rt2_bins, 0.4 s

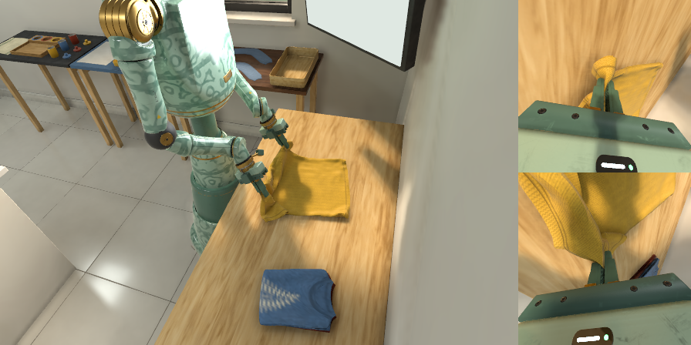R 296 -156 67, 54 -21 -82, 84 1 55, 3. L 293 129 64, 49 0 -87, 87 -1 49, 5. Base. Camera 634 -915 1015, -30 64 -71, 94 34 -9

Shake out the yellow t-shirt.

0 125 133 115 128 128 128 250 124 132 115 128 128 128 248 128 128 128
